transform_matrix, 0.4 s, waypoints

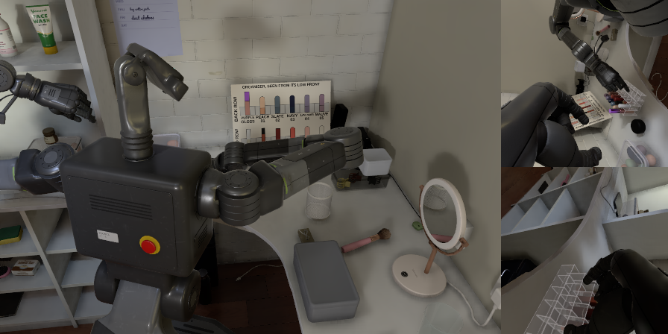R 375 -14 74, 52 12 -85, -22 97 0, 39, tips 15 10 124, 15 84 126, 6 43 74, -10 40 66, -21 39 60. L 240 283 351, 59 -11 -80, 4 99 -10, 20, tips 15 -22 125, 16 -71 126, 6 -43 74, -10 -40 66, -21 -39 59. Base. Camera -565 -414 862, 79 21 -58, 26 -97 -1
right matrix: -0.827 -0.225 0.516 0.375 -0.193 0.974 0.116 -0.014 -0.529 -0.004 -0.849 0.074; gripper: 0.039; thumb: 0.015 0.010 0.124; index: 0.015 0.084 0.126; middle: 0.006 0.043 0.074; ring: -0.010 0.040 0.066; little: -0.021 0.039 0.060
left matrix: -0.806 0.038 0.590 0.240 -0.031 0.994 -0.105 0.283 -0.591 -0.103 -0.800 0.351; gripper: 0.020; thumb: 0.015 -0.022 0.125; index: 0.016 -0.071 0.126; middle: 0.006 -0.043 0.074; ring: -0.010 -0.040 0.066; little: -0.021 -0.039 0.059
base: 0.000 0.000 0.000

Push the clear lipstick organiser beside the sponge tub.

right matrix: -0.825 -0.222 0.519 0.390 -0.189 0.975 0.116 -0.012 -0.532 -0.002 -0.847 0.034; middle: 0.007 0.044 0.073
left matrix: -0.806 0.038 0.591 0.240 -0.030 0.994 -0.105 0.283 -0.591 -0.102 -0.800 0.351; index: 0.015 -0.071 0.126
